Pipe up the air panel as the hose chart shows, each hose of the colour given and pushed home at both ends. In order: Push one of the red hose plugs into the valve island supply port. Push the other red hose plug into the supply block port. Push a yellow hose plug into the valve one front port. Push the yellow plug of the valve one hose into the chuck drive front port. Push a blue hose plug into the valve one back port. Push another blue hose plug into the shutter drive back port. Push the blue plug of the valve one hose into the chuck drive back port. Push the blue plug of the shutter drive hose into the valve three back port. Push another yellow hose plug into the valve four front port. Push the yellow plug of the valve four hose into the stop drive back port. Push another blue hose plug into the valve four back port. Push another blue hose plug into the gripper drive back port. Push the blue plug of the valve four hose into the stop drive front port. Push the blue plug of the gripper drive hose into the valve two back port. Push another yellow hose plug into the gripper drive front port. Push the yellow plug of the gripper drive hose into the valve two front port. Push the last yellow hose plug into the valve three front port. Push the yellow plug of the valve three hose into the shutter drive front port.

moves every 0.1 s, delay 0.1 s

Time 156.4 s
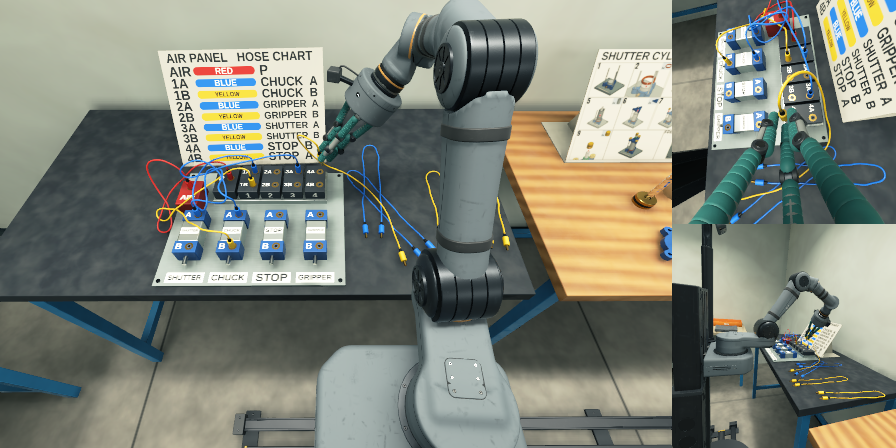C555 R492633393438578490448469580016e541552346 E500555

R498533504499491509500
R498525502499494506500
R499518502499496504500
R500509501
hold
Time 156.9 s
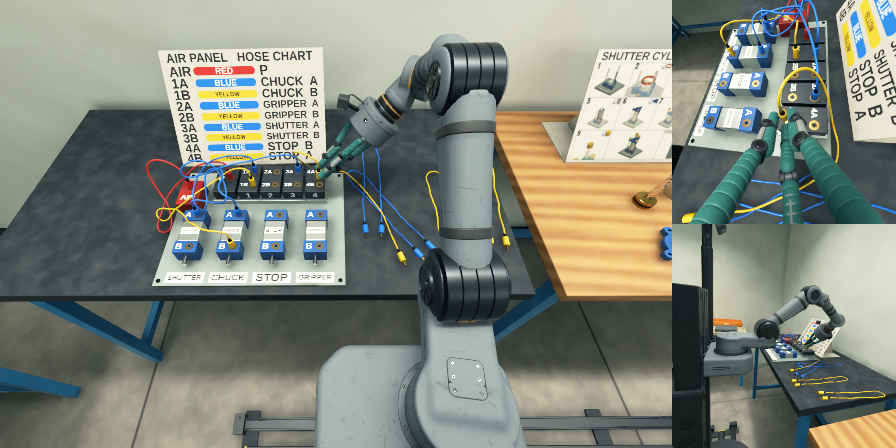C555 R491645394432570481443464574016e543563357 E500555

hold
hold
hold
hold
R500506503499500500500
R500511505498500500500
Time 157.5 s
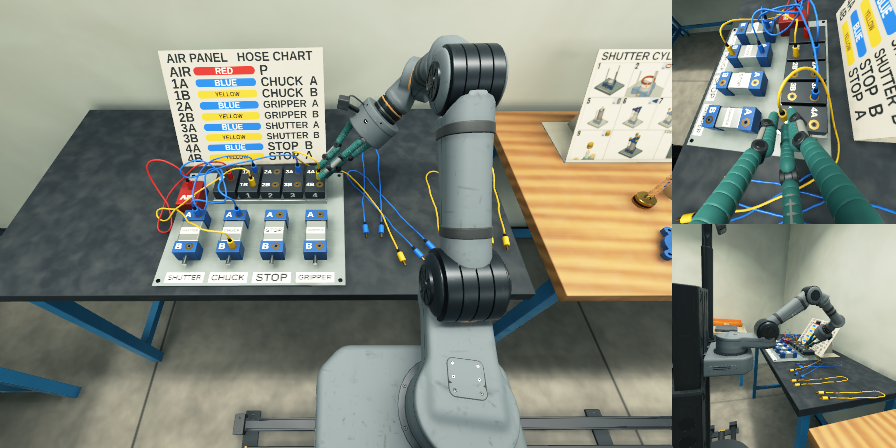C555 R491646395432571481443465574016e543564358 E500555

R500510505
R500506502
R499505499
R499505499
R500506500
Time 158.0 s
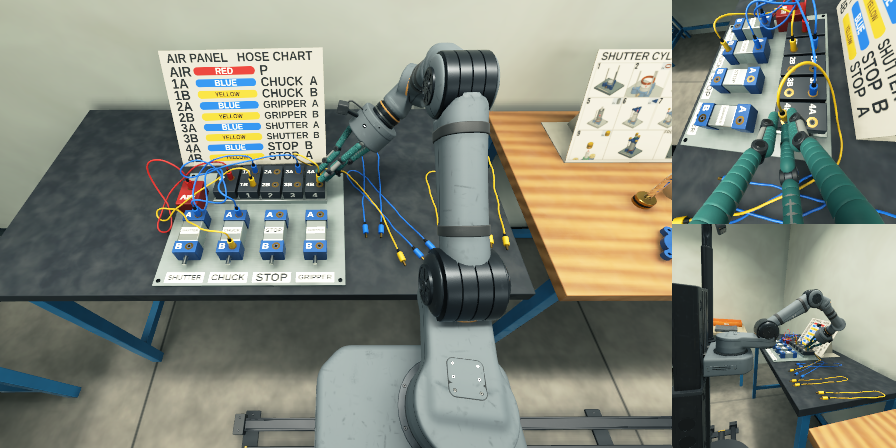C555 R491650396431570481443465575016e543567360 E500555

R500507500
R500506500
hold
hold
hold
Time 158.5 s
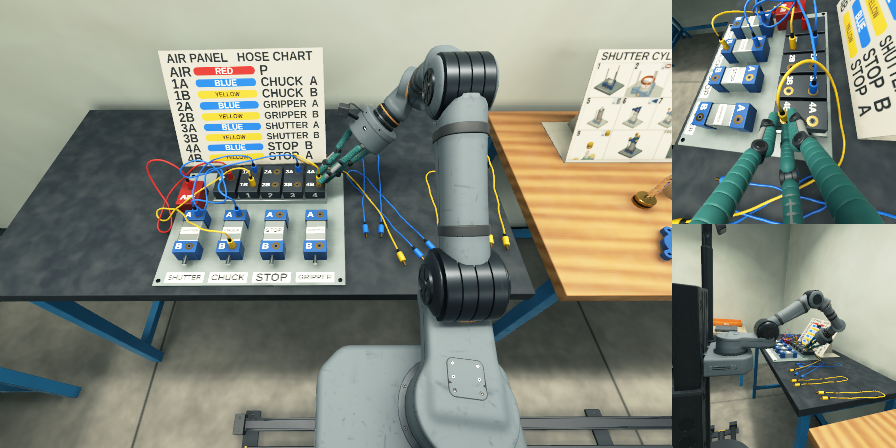C555 R491651396431570481443465575016e543568361 E500555

R500502500503499489500
R500501499505499478500
R500501499507499471500
R501502499508499469500
R502503500508499470500
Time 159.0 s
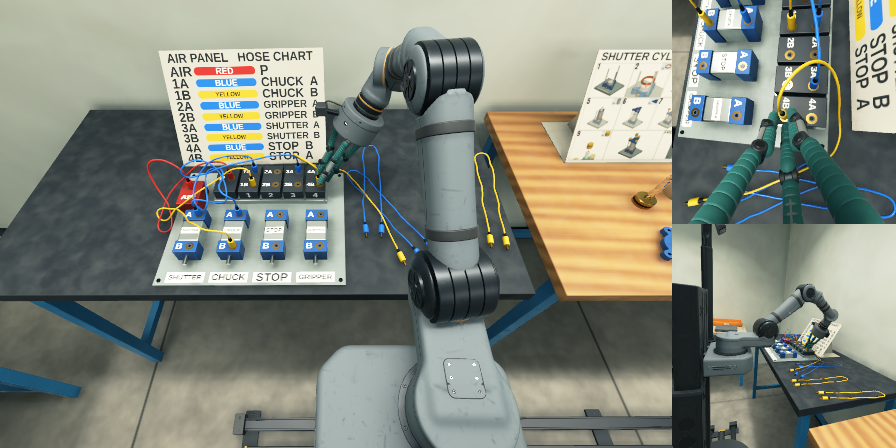C555 R490650396461592488433481572016e529558352 E500555

R502504500507499475500
R502508501503500489500
R503512501499500501500
R503516501498500504500
R502517501
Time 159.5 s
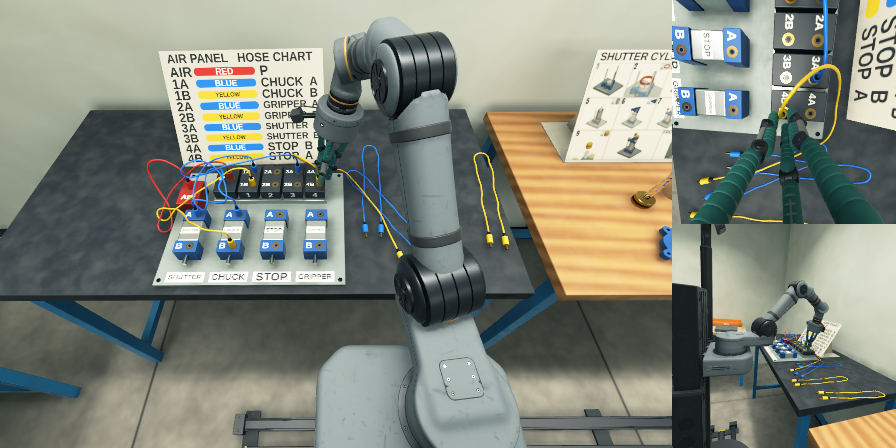C555 R490651396475597493431488571017e522557350 E500555

R501513500
R501512500
R501509500499500498500
R501505500
hold
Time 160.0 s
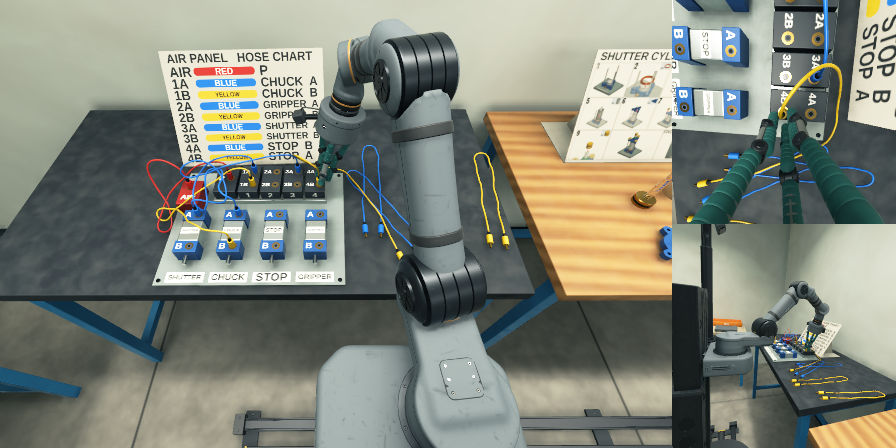C555 R490651396476597493431488571016e523557349 E500555

R501504500
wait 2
R501503500
R501503500500500499510
hold
R501502500
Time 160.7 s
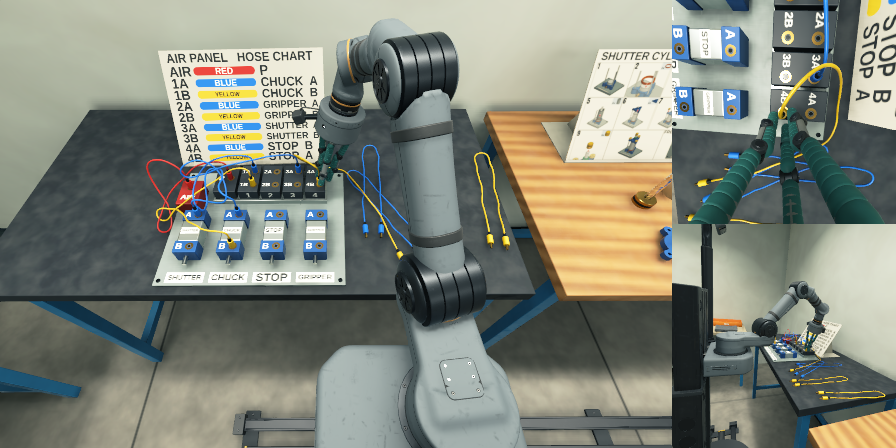C555 R491652395476597493431488571022e523557349 E500555

hold
R501498500500500500505
R502491501
R504481501
R505470500500503499500
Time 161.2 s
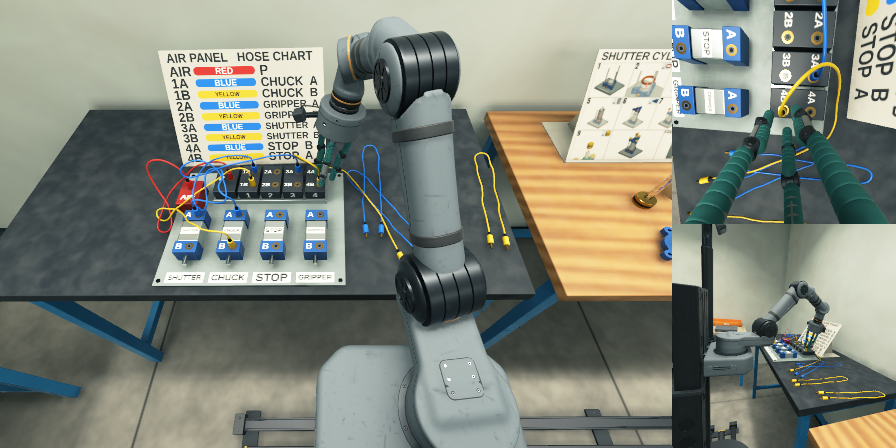C555 R492648395476597492430489571032e524556348 E500555

R507461498500507497500
R511454491500513494500
R517454483501519491500
R525468473500525488500
R532486464499529487500
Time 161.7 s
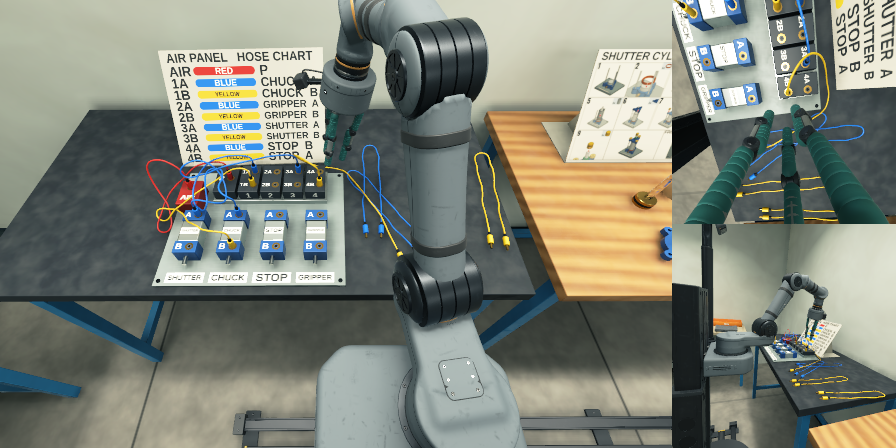C555 R500626389487599499453494588032e525546333 E500555

R536498460497530486500
R536501458495530486500
R536502458493531486500
R536503458492531487500
R536503459491531488500
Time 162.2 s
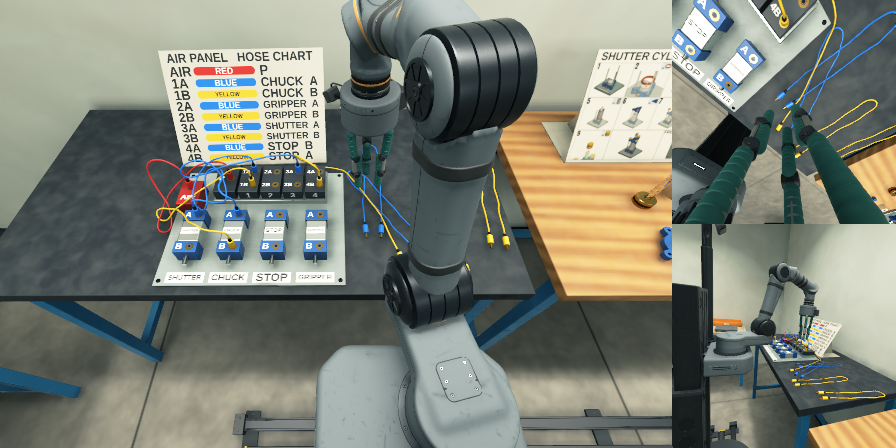C555 R519626367509599493509507599032e527540316 E500555

R536505460490531488500
R532517464489530490500
R526530470488528492500
R518540480490522494500
R510543489493515496500
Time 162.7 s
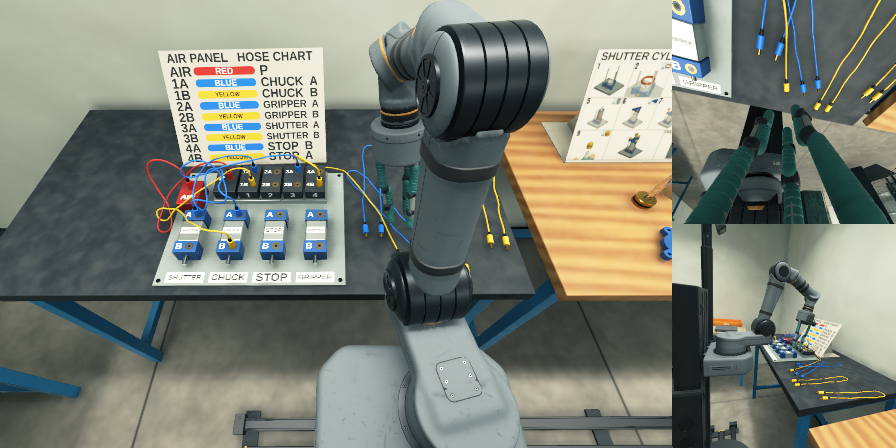C555 R534638349514594468558518579031e529541321 E500555

R505538493495511497500
R503531495497509498500
R503523497498507499500
R502516498499504499500
R501508500500502500500
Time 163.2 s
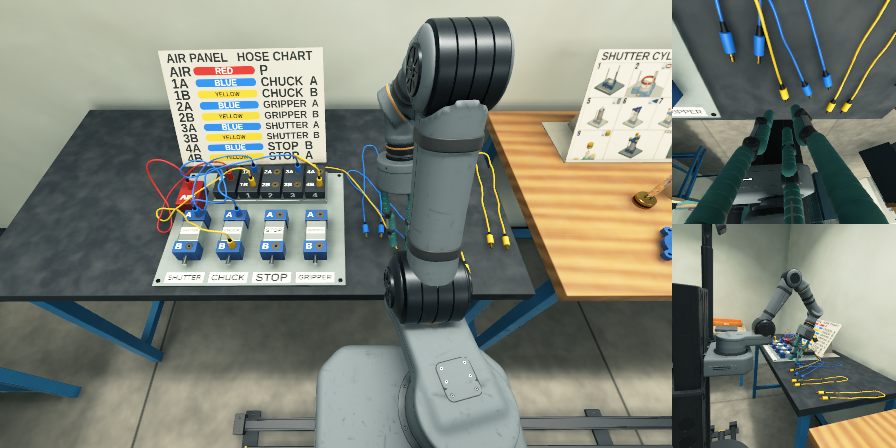C555 R536654347511590459571522567032e529546334 E500555

hold
hold
hold
R500504500496499498500
R501508501491498497500
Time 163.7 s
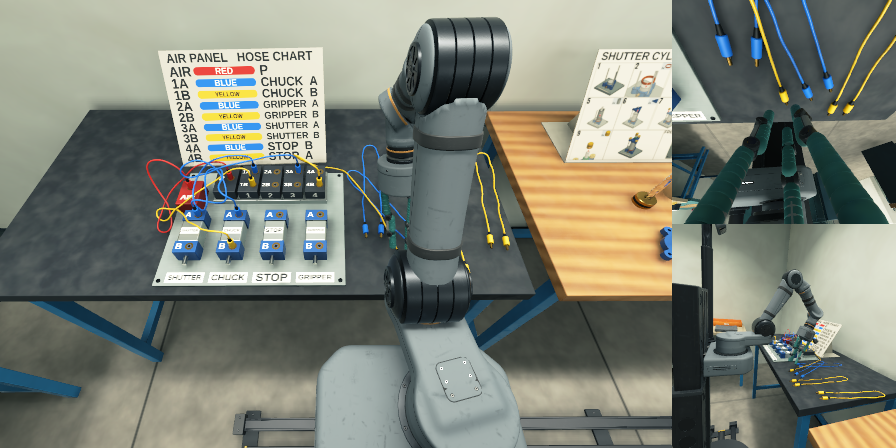C555 R536655347512590457571522567032e529547337 E500555

R501512503486497495500
R502515503483496494500
R501517502483496494500
R501517502486497495500
R500516501
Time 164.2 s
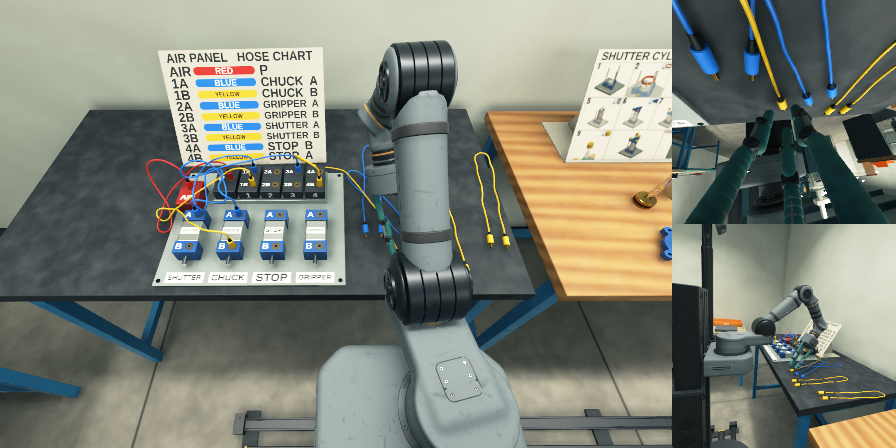C555 R537663348523572434570535563031e524565358 E500555

R500513500
R500507499500500500500
hold
hold
R500503500501500500490
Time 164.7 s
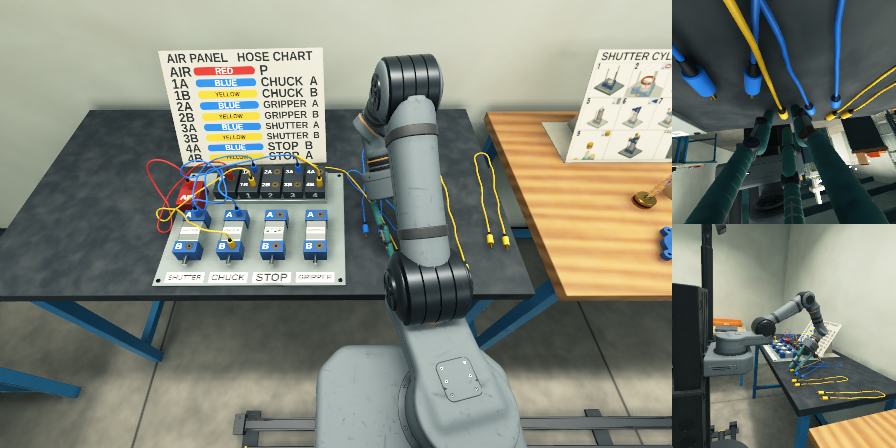C555 R537666348524570433570535562031e524569360 E500555

R500503501501500500490
R500503501500500501490
R502502501500499500473
hold
hold
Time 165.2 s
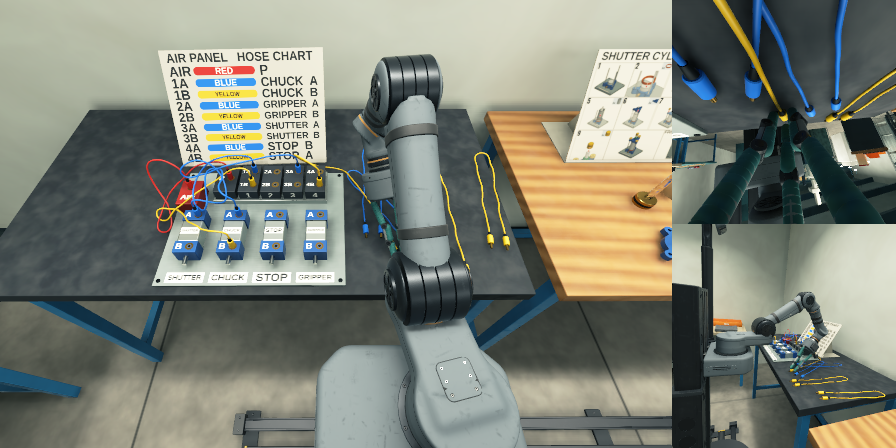C555 R537666348524571433570535563017e523569360 E500555

hold
hold
hold
R499491500502498501500
R499480500505495502500
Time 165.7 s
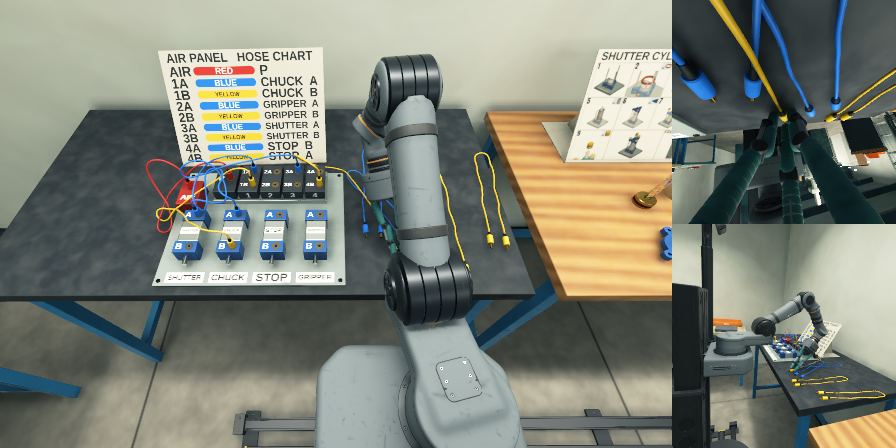C555 R537665348525572435569535564016e523567359 E500555

R498468499508491503500
R498459499509489504500
R497451500510486506500
R497445500510484507500
R494442500511483508500
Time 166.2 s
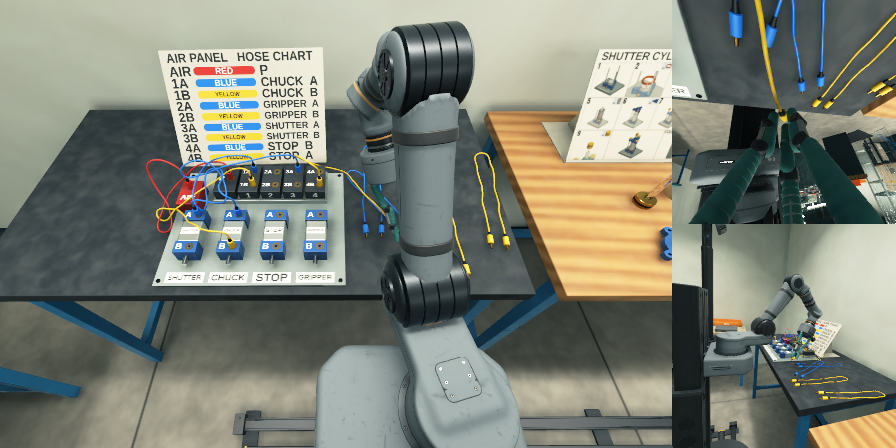C555 R535642349529585457548526584016e524546332 E500555

R489445502512481510500
R477460507512478513500
R464476512512476515500
R454488516512475517500e508497473
R449495517511475519500
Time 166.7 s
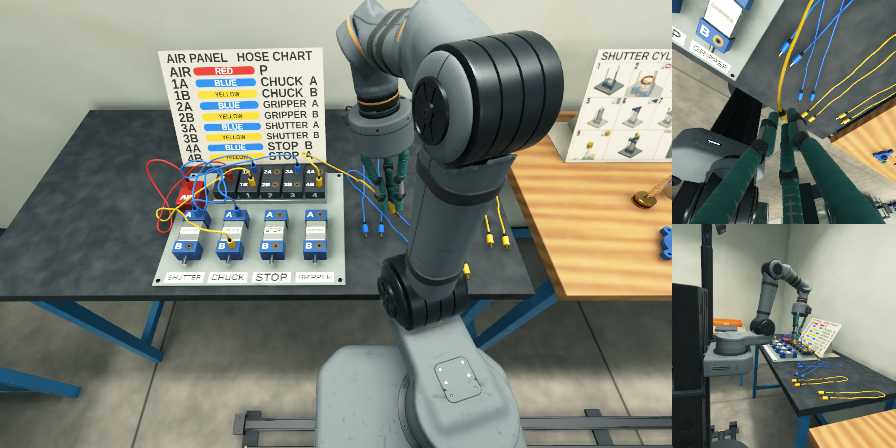C555 R521623353517598490504509599016e528538307 E500555

R449497517510476522500
R448498518508476523500
R448498519506475524500
R448498520504475524500
R448497520502475524500
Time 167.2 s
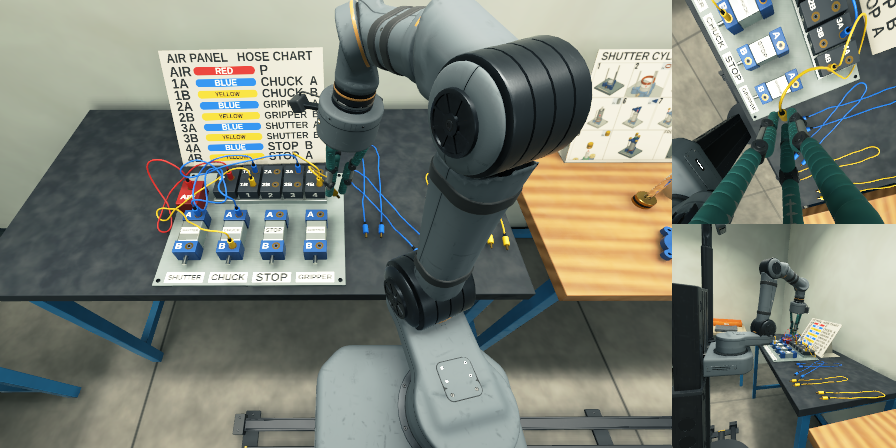C555 R492621363478598501459490591016e530538308 E500555

R448499519500476525500
R452510518498476525500
R459522516496477524500
R472534512496481520500
R485542508496485515500
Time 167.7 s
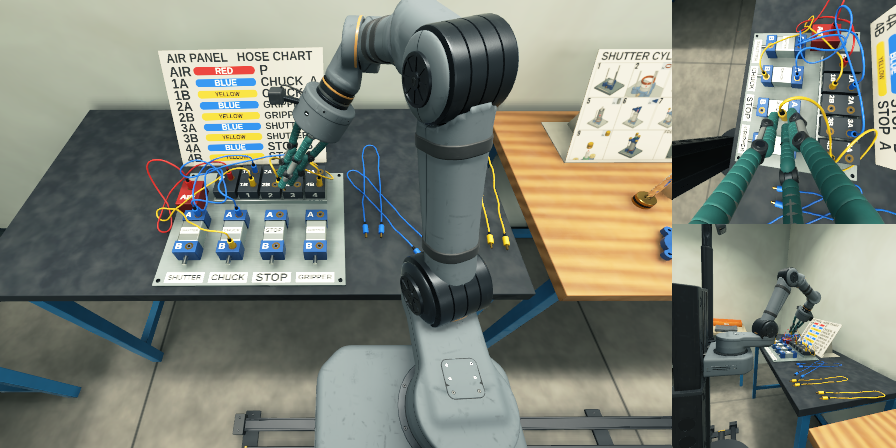C555 R469630371445581479431472567016e527547335 E500555

R493540504497489511500
R497534503497492509500
R498525502498494506500
R499518501498496504500
R500509501
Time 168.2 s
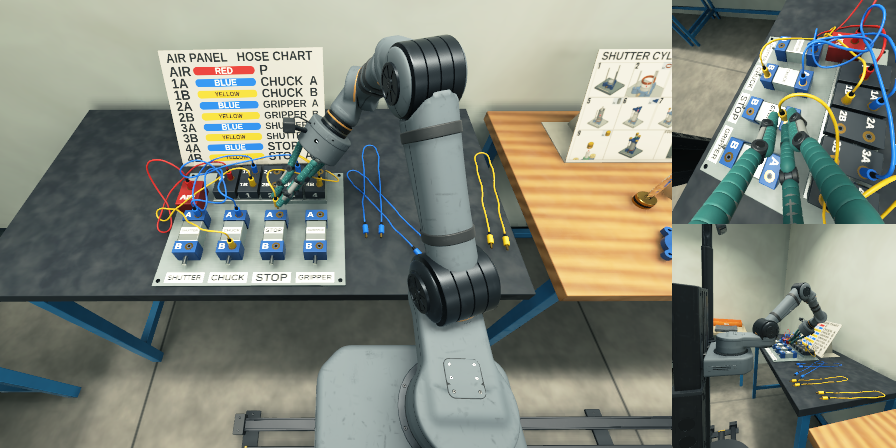C555 R467646372439571465426465557016e526560352 E500555

R500503500
R500500500
hold
hold
hold
R501505501499500499500
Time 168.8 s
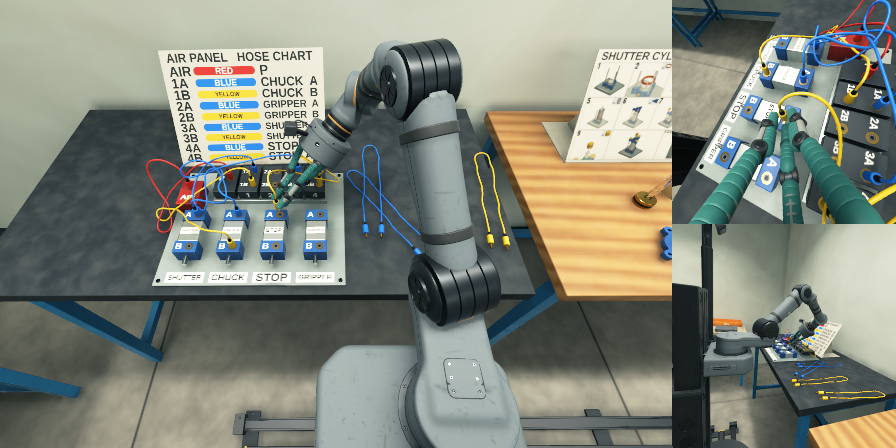C555 R467647372438570465426464557016e526560353 E500555

R501509503
R500509503499500499500
R500506500
R500505499
R499505499
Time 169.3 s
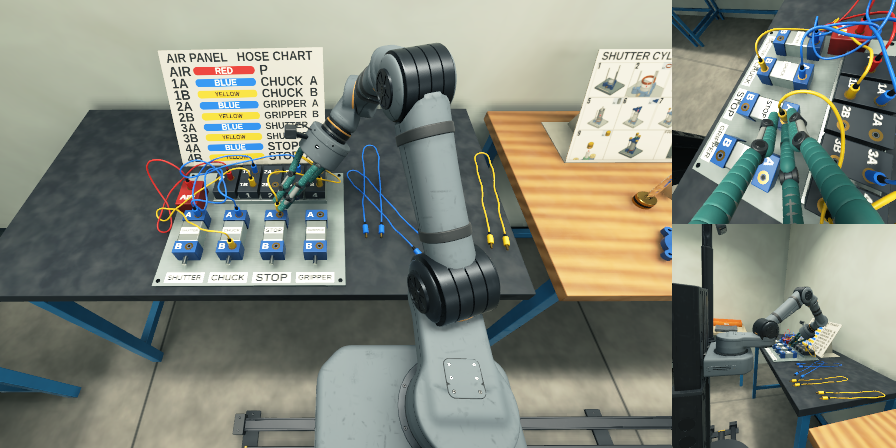C555 R467651373439571464426466558016e525563355 E500555

R500506500
R500506500
hold
hold
hold
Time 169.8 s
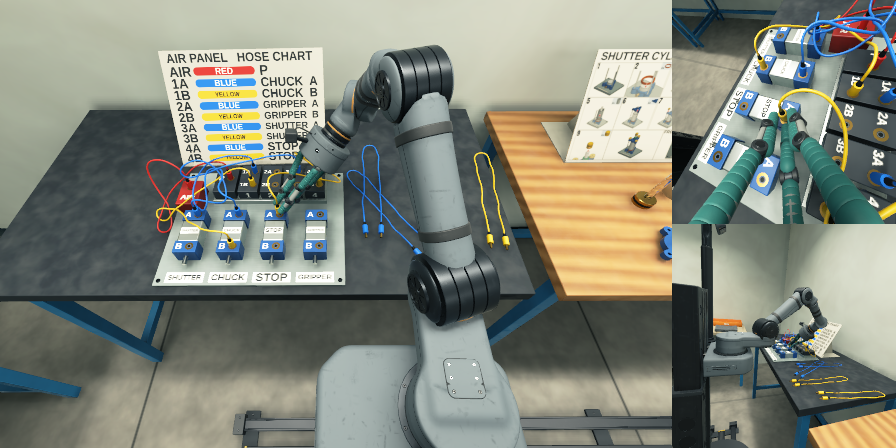C555 R467652373439570463426466558016e525564356 E500555

R500503500506500490500
R501502500511499481500
R500500499515499474500
R501501500516499472500
R502501500515499473500
